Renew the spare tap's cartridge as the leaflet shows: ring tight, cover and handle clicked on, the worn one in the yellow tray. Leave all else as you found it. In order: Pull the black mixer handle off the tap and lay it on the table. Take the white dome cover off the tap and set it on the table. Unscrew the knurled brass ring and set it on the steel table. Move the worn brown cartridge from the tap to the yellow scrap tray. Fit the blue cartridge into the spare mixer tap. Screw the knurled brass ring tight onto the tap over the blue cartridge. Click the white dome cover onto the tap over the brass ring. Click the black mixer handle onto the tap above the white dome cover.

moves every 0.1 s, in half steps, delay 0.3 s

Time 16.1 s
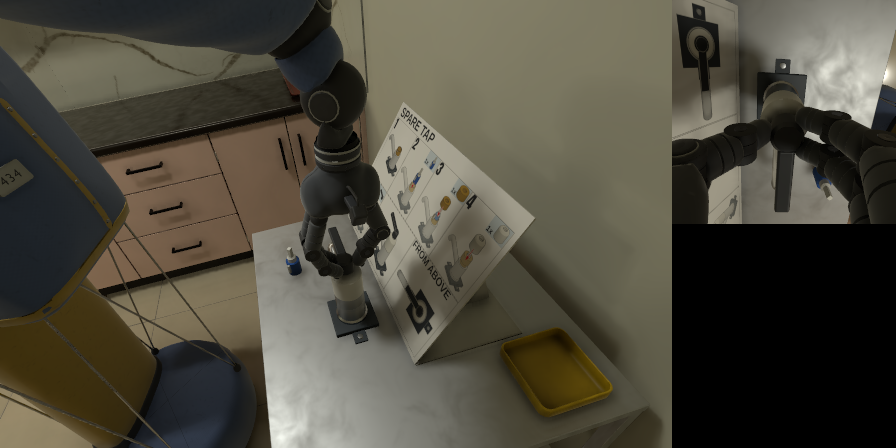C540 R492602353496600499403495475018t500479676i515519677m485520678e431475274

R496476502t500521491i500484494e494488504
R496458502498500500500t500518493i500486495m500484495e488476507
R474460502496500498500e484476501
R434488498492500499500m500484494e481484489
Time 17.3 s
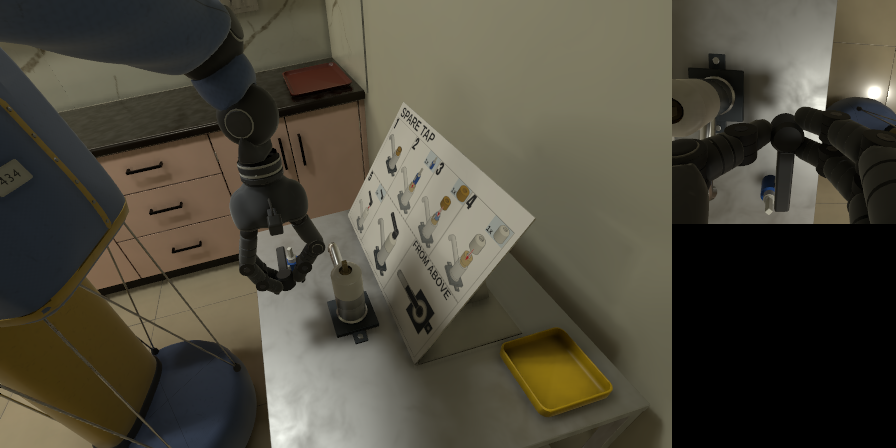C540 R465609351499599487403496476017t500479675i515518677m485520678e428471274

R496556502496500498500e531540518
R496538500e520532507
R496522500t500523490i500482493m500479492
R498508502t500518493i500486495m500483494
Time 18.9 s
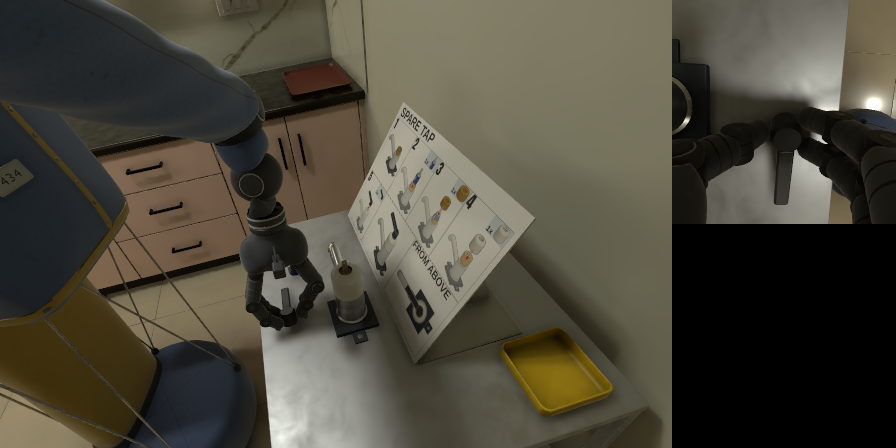C540 R463629351500598480403496476025t500475676i515522678m485524678e441483283

R522396505508520497500e451462461
R554418504508520499500e468476476
R585438506510520499500e489492491
R599456510510520499500e504504502
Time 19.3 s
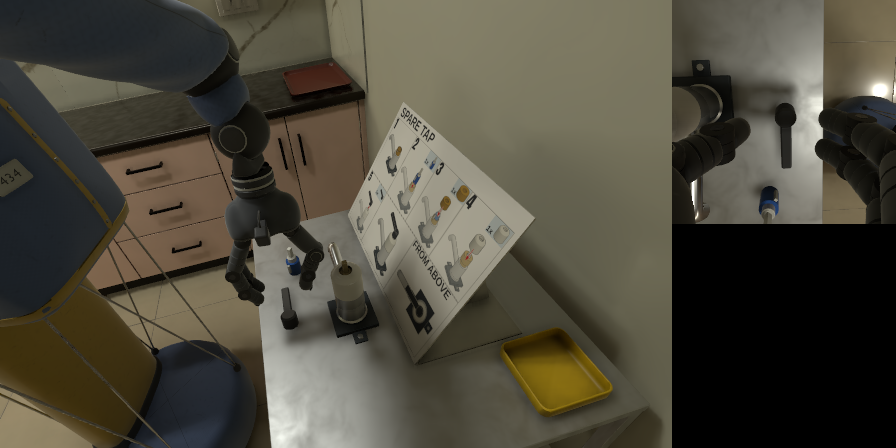C540 R464609351501599485401499486062t500457676i515541678m485541679e431473276

R597468510508520497500e514512507
R579506507508520497500e524532502
R554544504508520497500e530548494
R526566500508518497500e527554484
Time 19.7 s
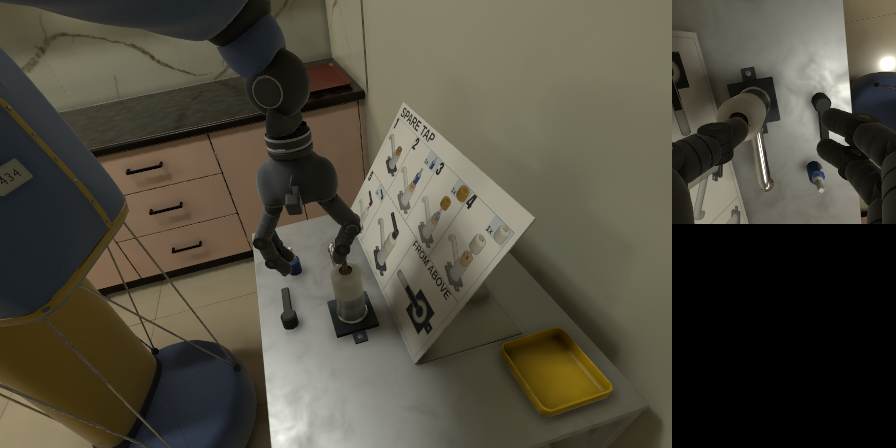C540 R482597352500600492400500501064t500456676i515542678m485542678e427469274

R506566500506514498500
R496552500504510498500
R496536504504506498500
R496518504
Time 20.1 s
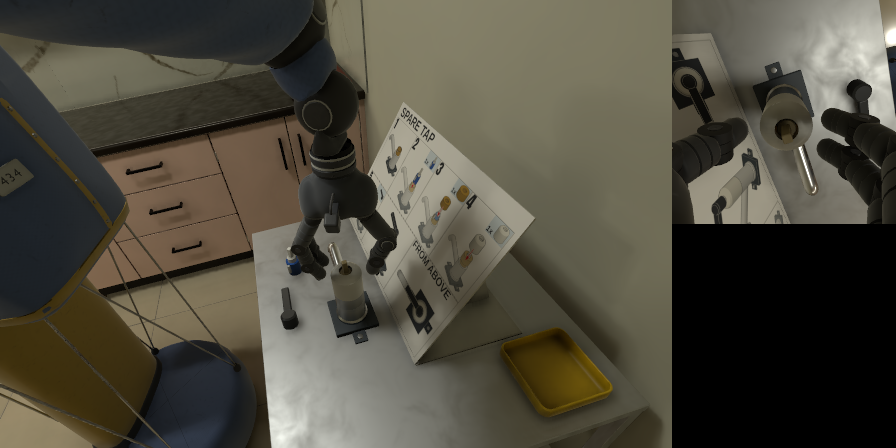C540 R492606353499600498401499515064t500456676i515542678m485542678e432477274

hold
hold
hold
Rt500505500i500495500m500494499
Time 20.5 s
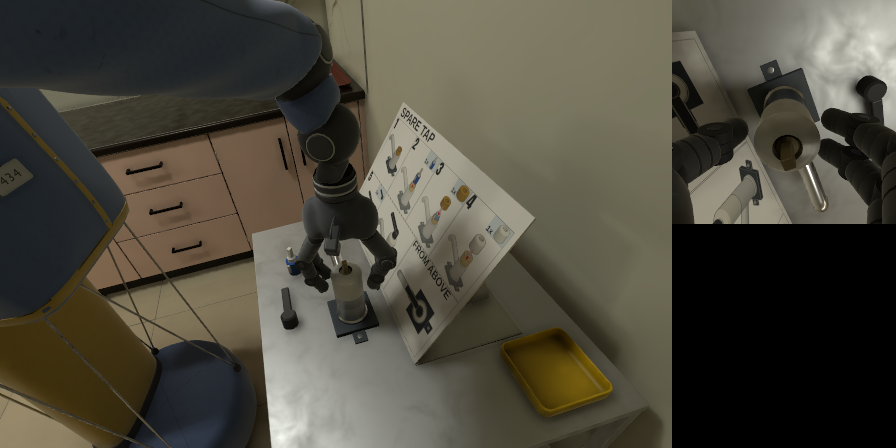C540 R492613353500600500402500518064t500456676i515542678m485542678e435483271

hold
Ri500495500m500495500
Rt500505500i500495500m500495500
Rt500505500i500495500m500496500
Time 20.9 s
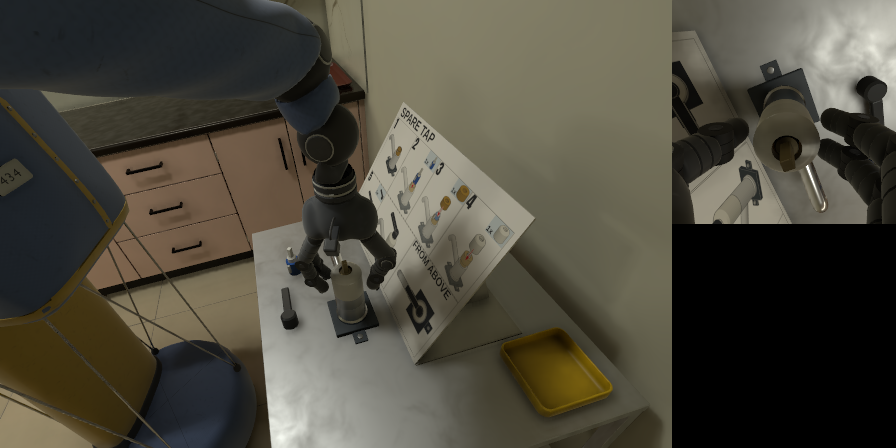C540 R492613353500600500402500518060t500458676i515541678m485540678e435483271

Ri500495500m500495500
Rt500505500i500495500m500495500
Rt500501500i500495500m500501500
Rt500509498i500493498m500493498
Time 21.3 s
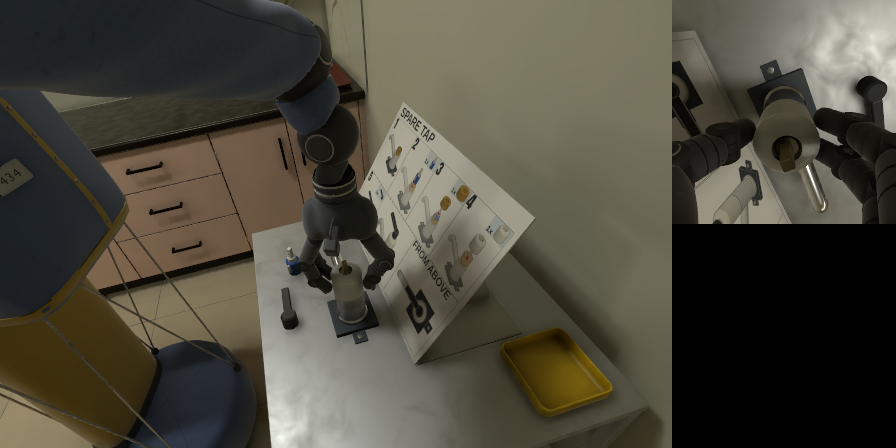C540 R492613353500600500402500518048t500464676i515535678m485535678e435483271

Rt500519494i500486496m500485496
Rt500527490i500479493m500478493
Ri500480494m500480494
R498494502t500527491i500479494m500479494
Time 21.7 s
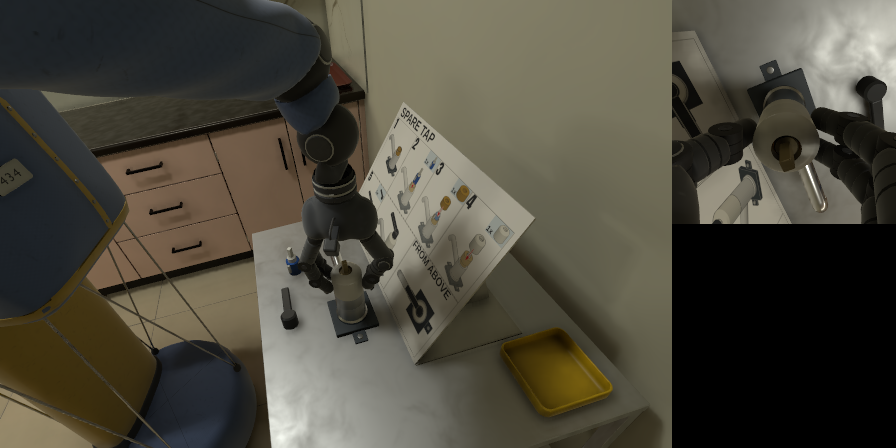C540 R492613353500600500402500518044t500466676i515533678m485533678e435483271

R498490502t500526491
R498486502
R496484502
R498470502
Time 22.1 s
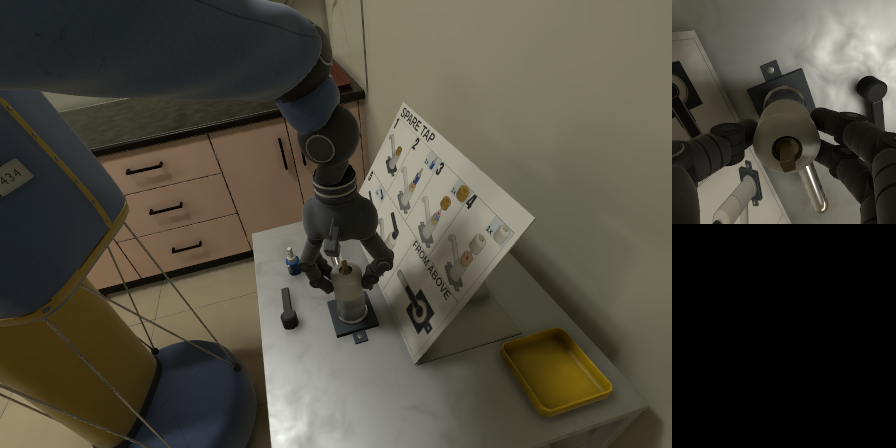C540 R492613353500600500402500518042t500468676i515532678m485532677e435483271

R498444502
R498420500500504500500e474462500
R498402500500506500500e468452500
R503420482500514500500
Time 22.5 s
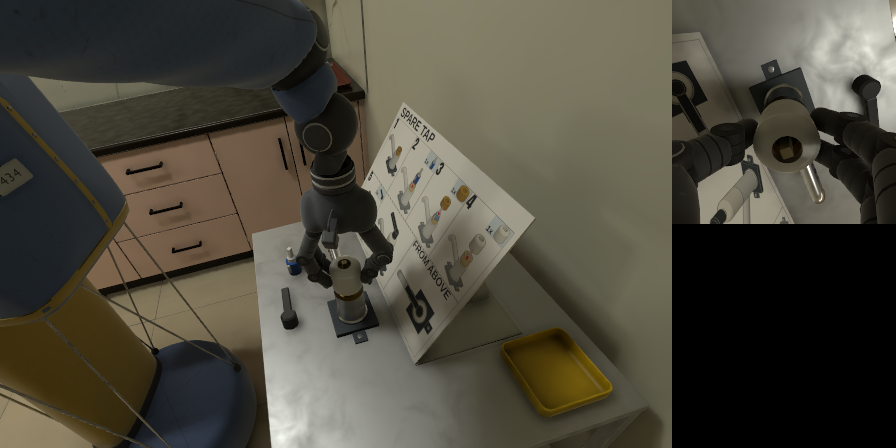C540 R492608353500600500402500518042t500468676i515532678m485532677e434481271

R511466451498528500500
R517512425498536500500
R519534417500538500500e489536451
R517544419500538500500e491540452
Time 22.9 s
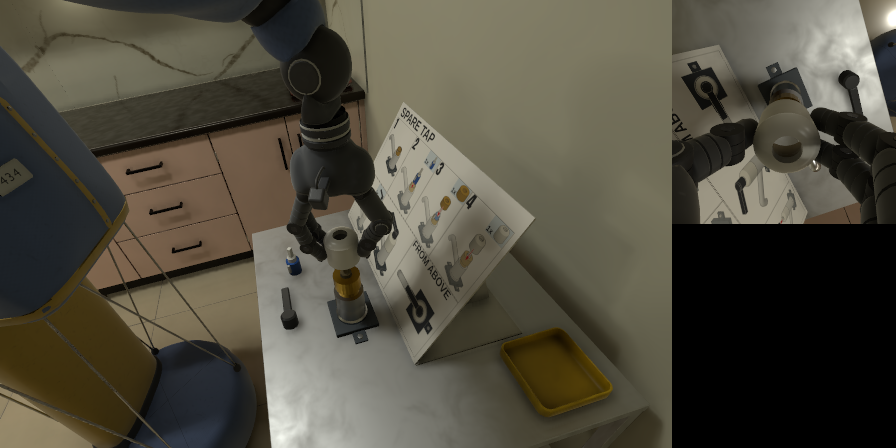C540 R492592350500600500403500526042t500468676i515532678m485532677e427473269

R513550425498538500500e493542456
R510558439498536500500e502548464
R507572455498536500500e510554471
R504584474498538498500e517558479
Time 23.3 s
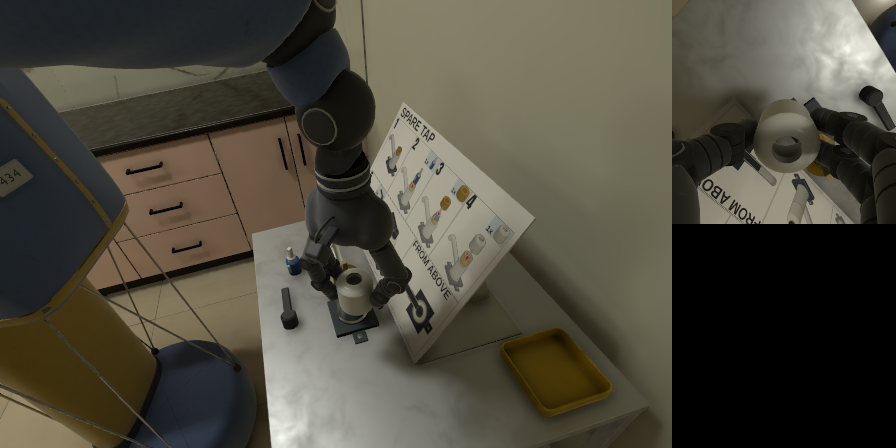C540 R497600332500600501415499552042t500468676i515532678m485532677e424479259

R499590490498538498500e523560488
R498580500500532498500e523564488
R496566504500524498500e521572483
R496548502500514498500e515564483
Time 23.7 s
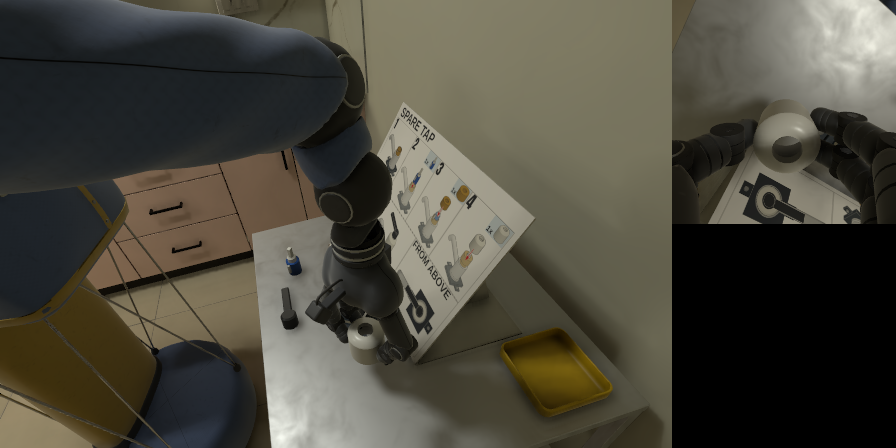C540 R499616323500600500432500573042t500468676i515532678m485532677e425489253

R498536500
R498522502
R498508502
hold
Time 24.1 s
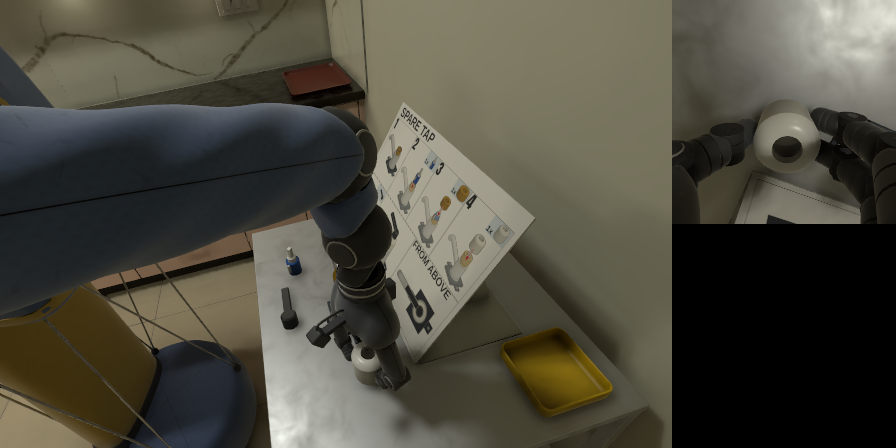C540 R499630323500600500444500583042t500468676i515532678m485532677e429502251

hold
R498498502t500520494i500484496m500484496
R498496502t500507498i500494499m500494499
Rt500499500i500501500m500501500
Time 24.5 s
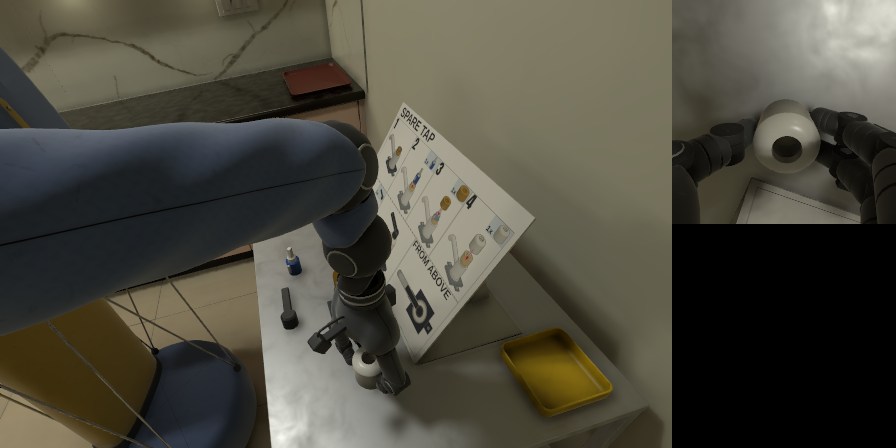C540 R499632323500600500444500583042t500467676i515532678m485532677e430504250

R498492502t500498500i500502500m500502500
R498474502t500497500i500503500m500503500
R498452502t500497500i500504500m500504500
R498430502500504500500t500497500
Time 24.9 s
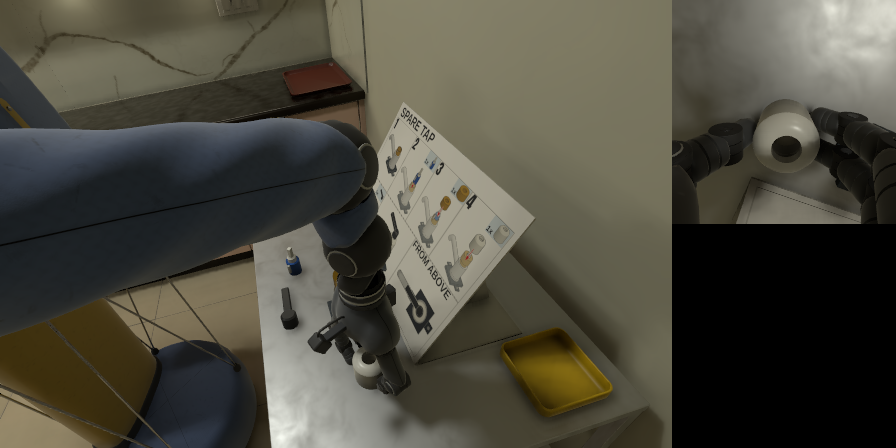C540 R499632323500600500444500583045t500465676i515533678m485533678e430504250

R498420504500512500500i500503500e484464501
R498420502498524500500t500498500
R498424502498532500500
R498428502500536502500m500501500
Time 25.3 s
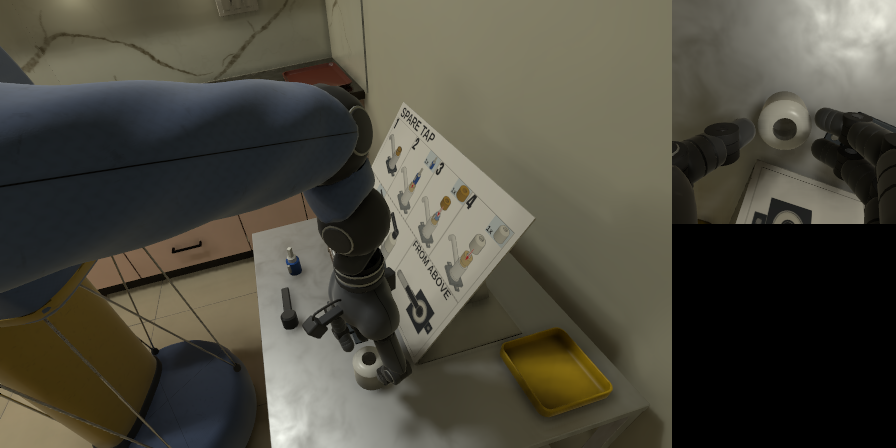C540 R499621323501600500446500584052t500462676i515537678m485537678e428500249

R498428506500538502500
R495434520498540502500e497464518
R491446541498538500500e500446536
R486460559498538500500e509456540
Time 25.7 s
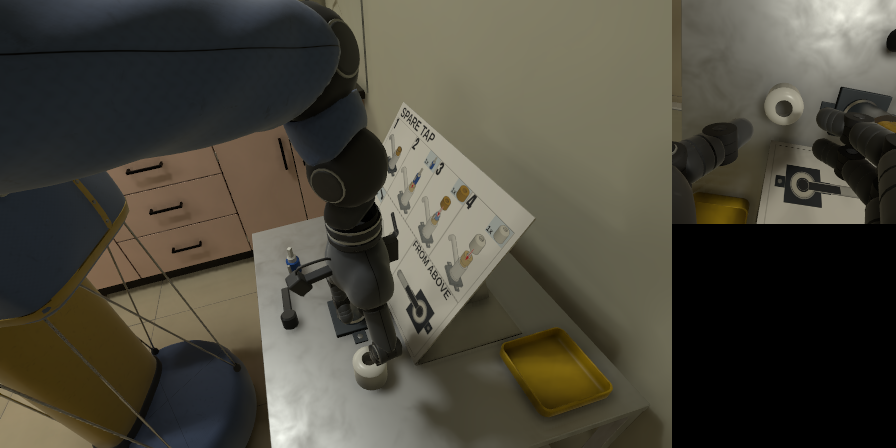C540 R499606323500600500467500594055t500461676i515538678m485538678e424494249

R482476565500538500500e518484533
R482486569500536500500e524498530
R482490569500536500500e524498534
R483490571500538500500e519478545
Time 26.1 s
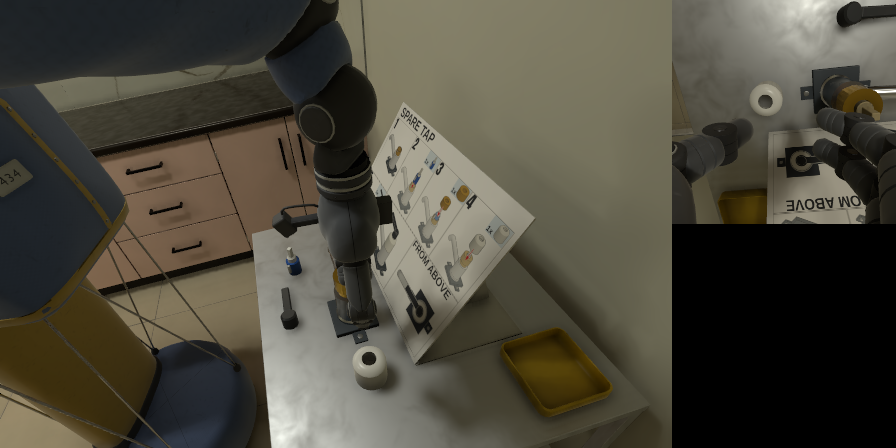C540 R496596332500600500495500600055t500461676i515538678m485538678e424484255

R482496567500538500500e517476545
R483518551500538500500e522502529
R490544533502536500500e527532510
R495560514502536500500e526544498
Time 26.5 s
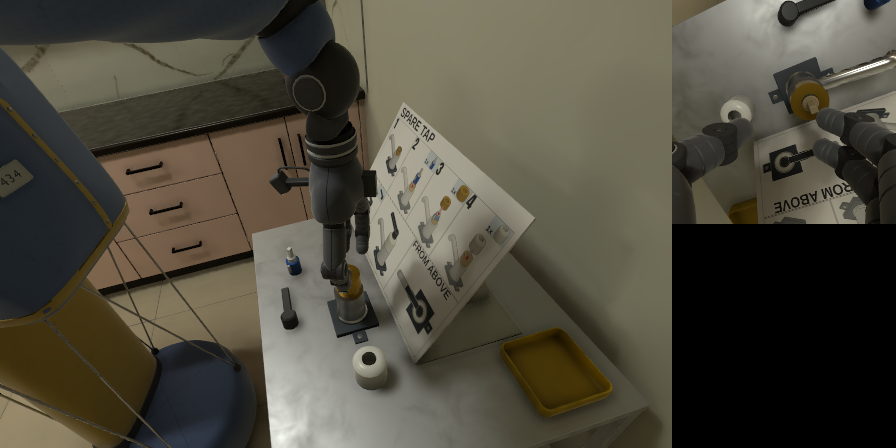C540 R493594347500600499523501597055t500461676i515538678m485538678e428481263

R496560504500534500500
R496548502500528500500
R498534504502520500500
R496518502
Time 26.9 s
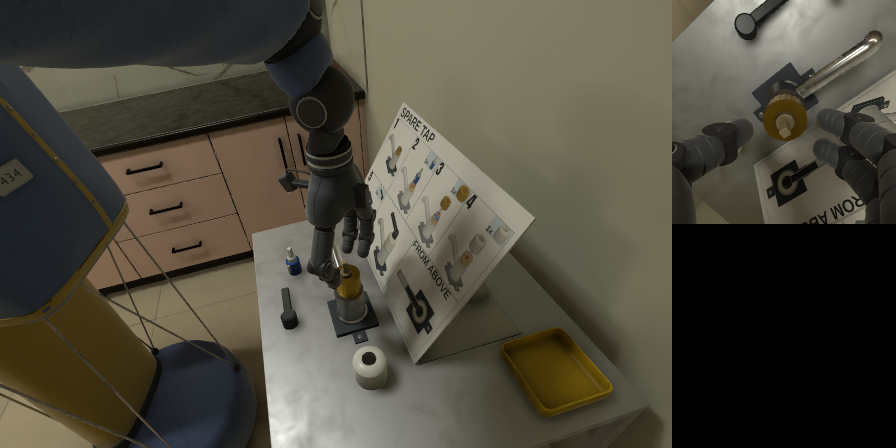C540 R492604352500600499548501588055t500461676i515538678m485538678e433484268

R498504500500502498500
hold
hold
Rt500503500i500496500m500496500
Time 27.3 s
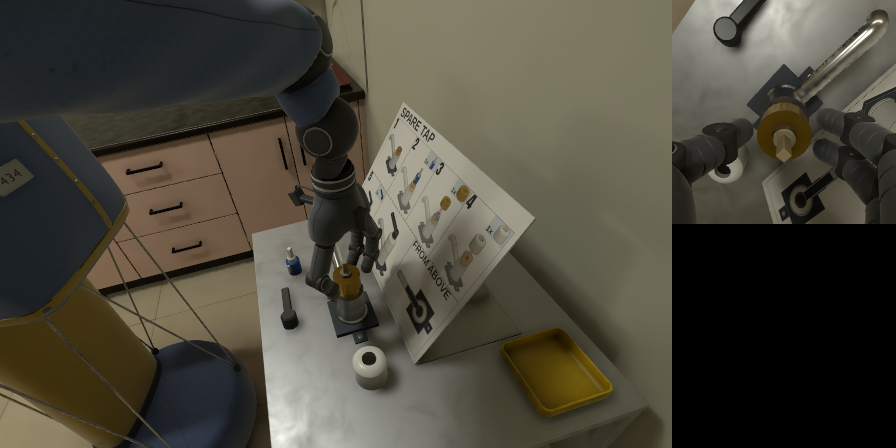C540 R492611353499600500558500581055t500461676i515538678m485538678e436490267

Rt500504500i500495500
Ri500495500m500496500
Rt500504500i500495500m500496500
Rt500504500i500495500m500496500
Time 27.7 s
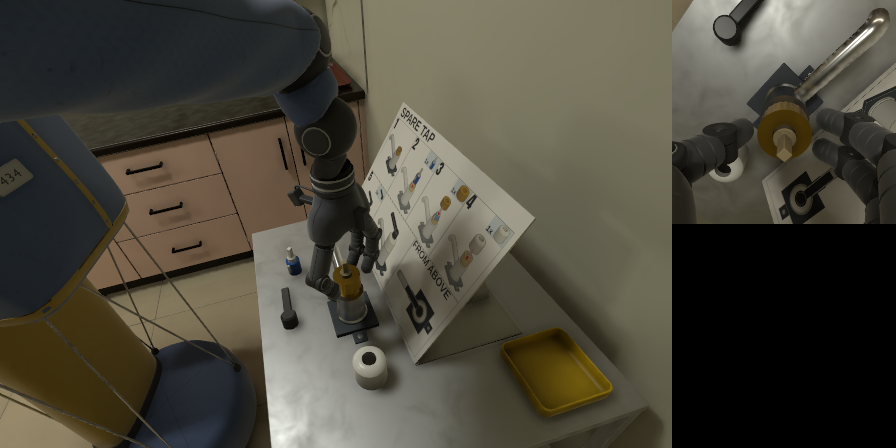C540 R492611353500600500558500581052t500462676i515537678m485537678e435490267

Ri500495500m500496500
Rt500504500i500495500m500496500
Rt500499500i500499500m500496500
Ri500501500m500496501
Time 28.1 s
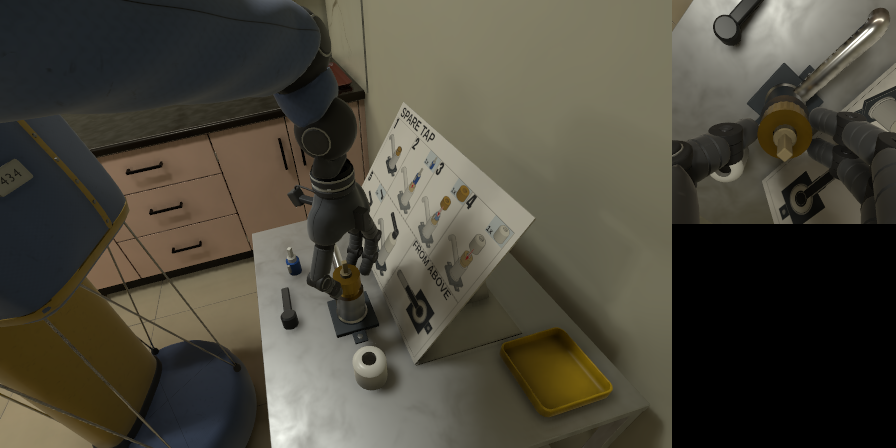C540 R492611352500600500558500581042t500467676i515531678m485532678e435490267

Rt500498500m500496500
Rt500504499i500496499m500497499
R496498502t500516496i500487496m500490496
Rt500526491i500479493m500482493
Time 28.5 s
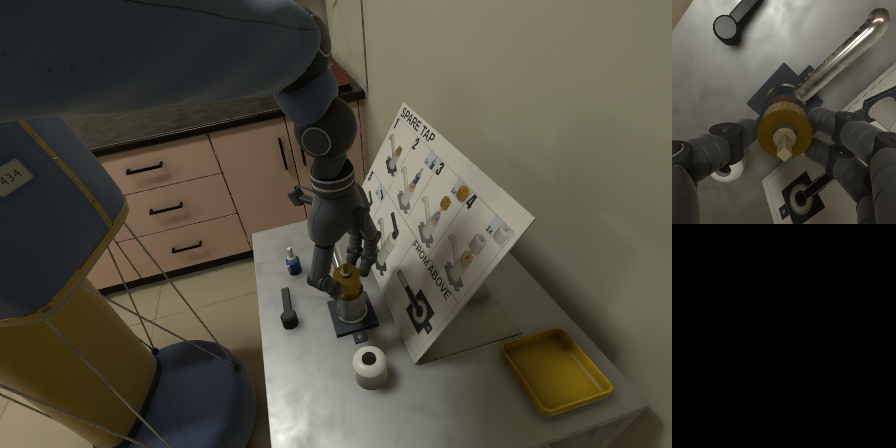C540 R492611353500600500558500581041t500466676i515530678m485529678e435490267

Rt500528490i500477493m500479493
R498496502500494500500t500525491i500479494m500480494
R498496504500460500500t500519494i500483495m500485496e500492506
R496496504500424500500t500518494i500484495
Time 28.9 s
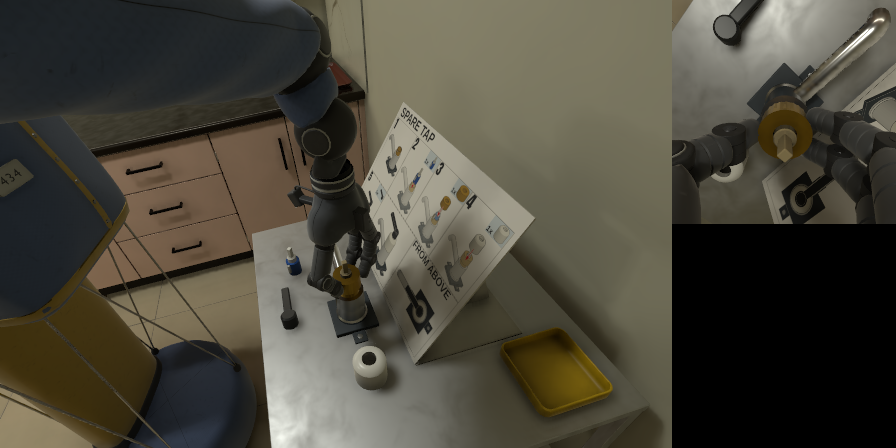C540 R492611352500600500558500581036t500469676i515528677m485527677e435490267

R496496504500406500500t500520493i500483495m500485495e497480512
R496496504500400500500t500523492i500480494m500482494
R496496502500400500500t500526491i500478493m500480493e497480512
R496496502500400502500t500527490i500477493m500479493
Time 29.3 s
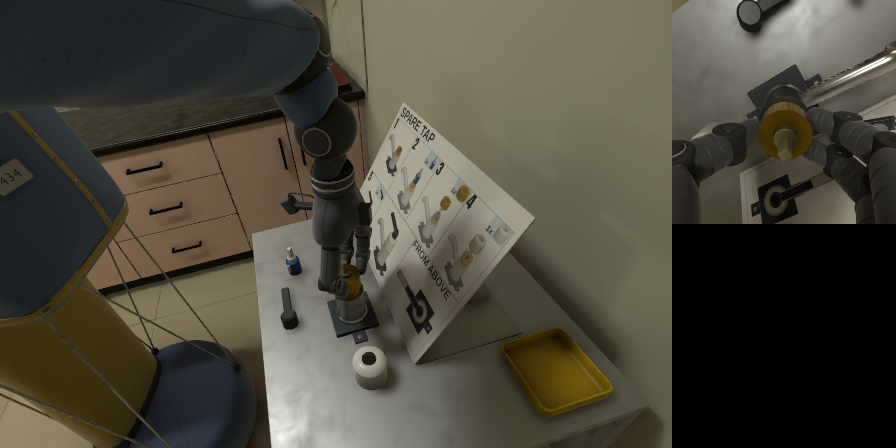C540 R492611353500600500525500597036t500469676i515528678m485527677e435488268

R496496502500402500500e495478514
R496496502502400500500i500477492
R496496500500400500500e495480512
R496496500500400500500
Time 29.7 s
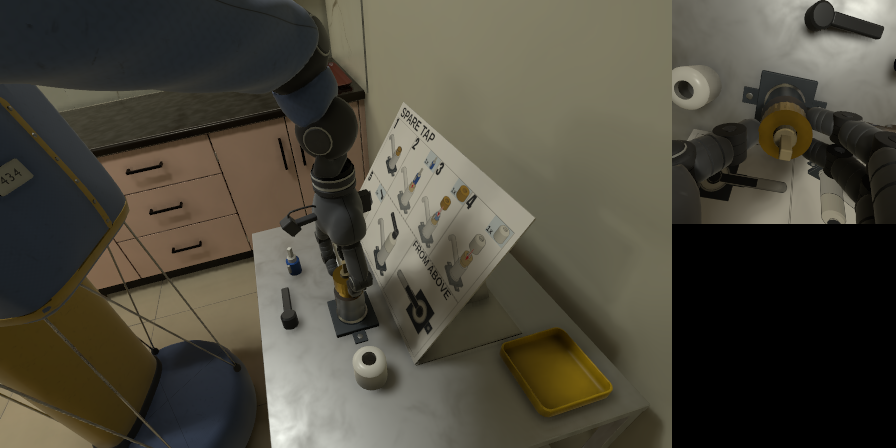C540 R492611353500600500454500589035t500470676i515528678m485526677e434483270

R496496500500400500500e495476516
R496496500500400500500
R496494500500400500500e495476518
R498494498500402500500
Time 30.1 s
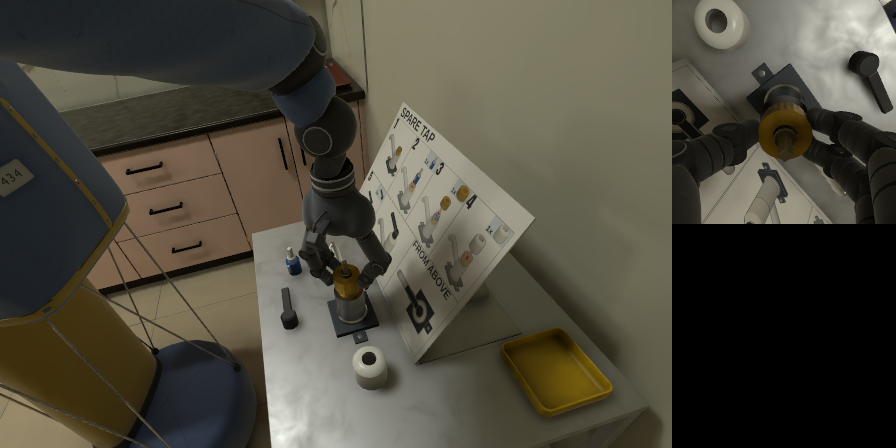C540 R492611353500600500407500536035t500470676i515528678m485526677e433478273

R498496498500400500500e495476518
R498494498500400500500
R500494498500402500500e493476522
R500494498500402500500
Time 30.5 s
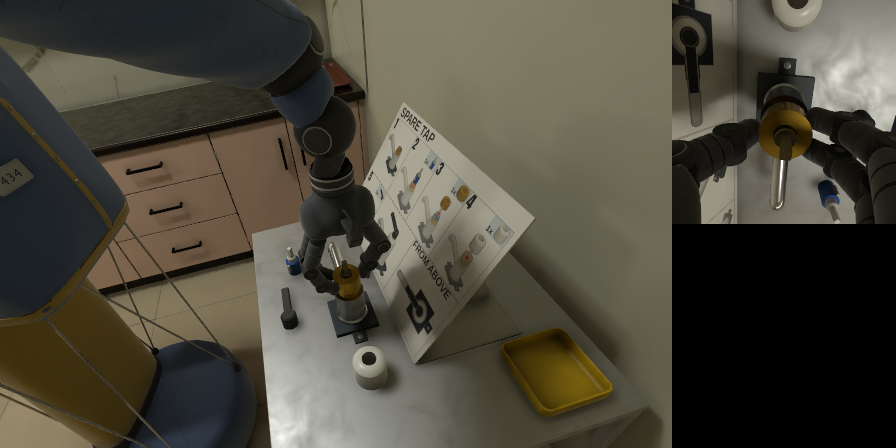C540 R492611353500600500406500465035t500470676i515528678m485526678e431472277

R500494498500400500500e494476524
R500494498500400500500
R502494500500400500500e496474528
R502494500500398500500
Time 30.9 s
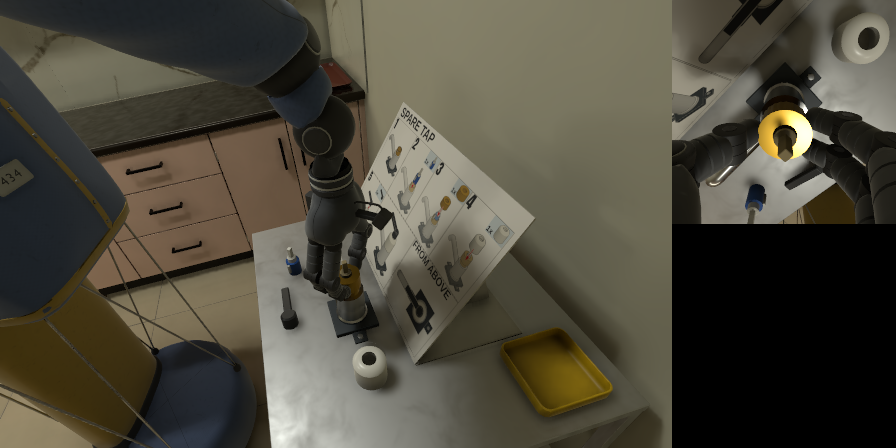C540 R491611353500600500454500411035t500470676i515528678m485526678e430467282

R502494500500396500500e494474532
R502494500502400500500
R502494500502402500500e497486518
R502492502500402500500e501494510
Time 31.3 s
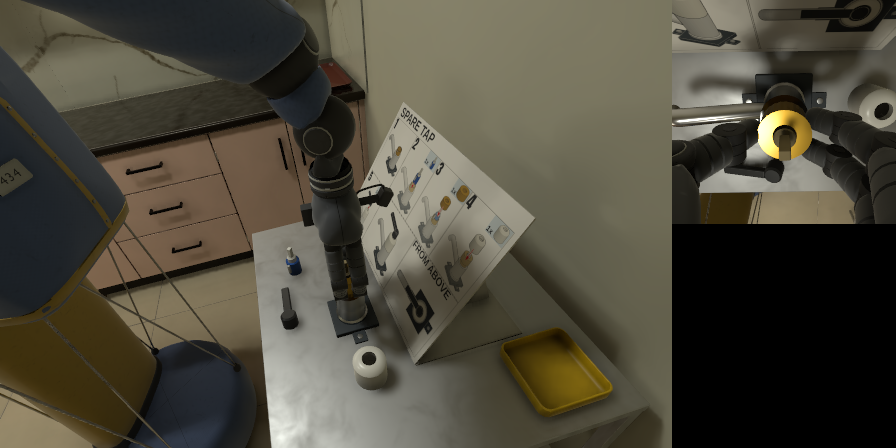C540 R491611353500600500526500403035t500469676i515528678m485526678e428461287

R502492502500430500500e502502504
R502492502500468500500
hold
hold
